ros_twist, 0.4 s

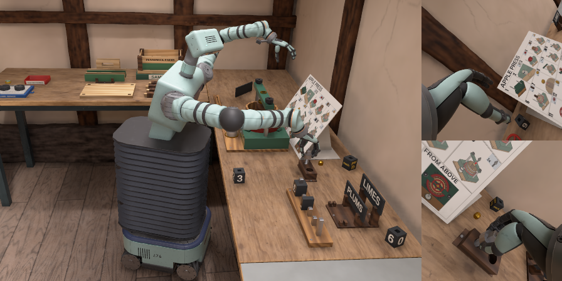R 686 -167 856, 0 0 -100, 96 28 0, 25, tips 13 19 104, 17 56 105, 4 57 105. L 539 360 1111, 33 -9 -94, -91 24 -34, 71, tips 13 3 105, 18 -81 105, 3 -81 105. Base. Camera 561 -1702 1689, -17 87 -47, 98 21 3

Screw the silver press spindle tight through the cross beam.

right_twist: {linear: {x: -0.004, y: 0.004, z: 0.186}, angular: {x: 0.00, y: 0.00, z: 0.00}}
right_gripper: {position: 0.009}
right_thumb: {thumb_x: 0.001, thumb_y: 0.012, thumb_z: -0.005}
right_index: {index_x: 0.001, index_y: -0.007, index_z: -0.005}
right_middle: {middle_x: 0.000, middle_y: 0.000, middle_z: 0.000}
left_twist: {linear: {x: 0.000, y: 0.000, z: 0.000}, angular: {x: 0.00, y: 0.00, z: 0.00}}
left_gripper: {position: 0.072}
left_thumb: {thumb_x: 0.000, thumb_y: 0.000, thumb_z: 0.000}
left_index: {index_x: 0.000, index_y: 0.000, index_z: 0.000}
left_middle: {middle_x: 0.000, middle_y: 0.000, middle_z: 0.000}
cmd_vel: {linear: {x: 0.000, y: 0.000}, angular: {z: 0.000}}
